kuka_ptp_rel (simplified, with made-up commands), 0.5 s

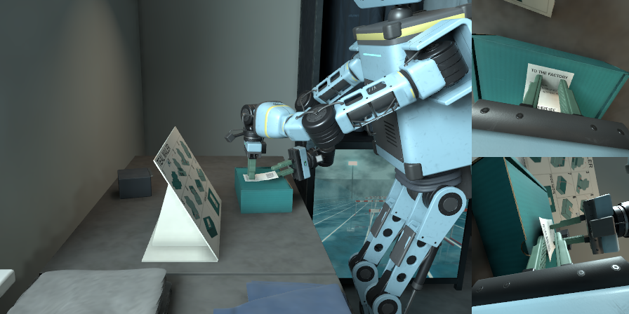R joints 62 35 -112 113 -50 -69 25, 407 -64 100, 90 40 -19, 21 -1 98, 16. L joints 72 -5 -70 61 49 -91 63, 493 -56 92, 3 0 -100, 6 -100 0, 30. Torso joints 488. Base. Camera 578 1391 540, -2 -97 -26, -100 2 1

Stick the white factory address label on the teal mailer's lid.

R: PTP_REL {A1 -0.15, A2 0.33, A3 -1.56, A4 1.93, A5 -0.77, A6 -2.16, A7 -0.43}
L: PTP_REL {A1 0.01, A2 0.01, A3 0.00, A4 0.07, A5 -0.01, A6 -0.04, A7 0.05}
